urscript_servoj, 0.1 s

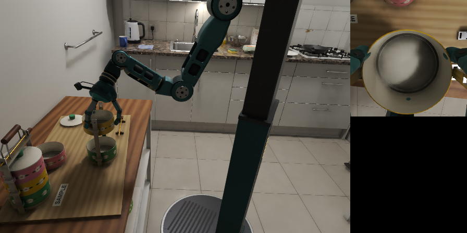R joints -32 16 105 36 -88 122, 430 294 190, 18 13 -98, 10 -99 -11, 115, tips 0 -69 153, 56 32 153, -55 32 153. Torso joints 764. Base. Camera -197 875 652, 40 -79 -48, -88 -47 5
servoj([-0.5514, 0.2814, 1.8395, 0.6275, -1.5416, 2.1370])
rq_move(56)
set_thumb([0.000, -0.069, 0.153])
set_index([0.056, 0.032, 0.153])
set_middle([-0.055, 0.032, 0.153])
set_torso([0.764])
set_base([0.000, 0.000, 0.0000])

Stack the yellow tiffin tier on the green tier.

servoj([-0.5532, 0.2429, 1.7575, 0.6327, -1.4411, 2.0647])
rq_move(81)
set_thumb([0.001, -0.054, 0.154])
set_index([0.039, 0.014, 0.152])
set_middle([-0.041, 0.020, 0.153])
set_base([0.000, 0.000, -0.0004])
